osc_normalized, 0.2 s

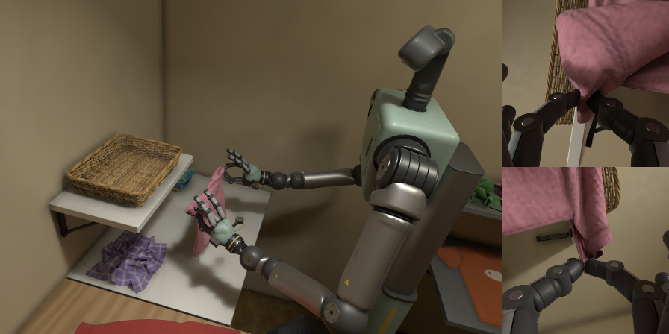R 599 -135 1089, 91 37 20, -18 -7 98, 0, tips 0 -11 143, 23 78 145, 0 6 143, -23 78 145. L 600 152 1095, 91 -35 21, 20 -7 -98, 0, tips 0 10 143, 23 -77 145, 0 -8 147, -23 -78 145. Base. Camera 309 959 1833, 14 -83 -53, -96 -25 13

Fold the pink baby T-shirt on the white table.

[-0.001, 0.015, 0.004, 0.003, -0.007, 0.005, 1.00, 0.000, 0.000, 0.000, 0.000, 0.000, 0.000, 0.000, 0.000, 0.000, 0.000, 0.000, 0.000, 0.004, -0.011, -0.001, -0.003, -0.004, -0.001, 1.00, 0.000, 0.000, 0.000, 0.000, 0.000, 0.000, 0.000, 0.000, 0.000, 0.000, 0.000, 0.000, 0.000, 0.000, 0.000]
